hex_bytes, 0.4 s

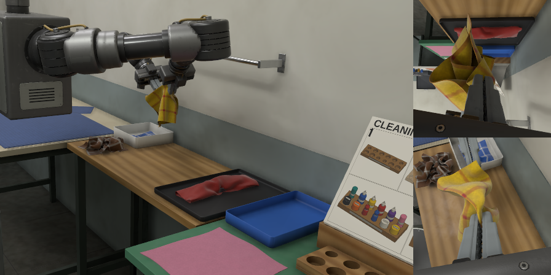R -103 302 1645, -19 73 66, 88 -17 44, 4. L -153 334 1756, 48 52 -71, 87 -18 46, 1. Base. Camera 598, 1 27 96, 100 -5 0

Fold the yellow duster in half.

7917CC89689C92579BFFF70B79D6FB719B157FEFFF800800800
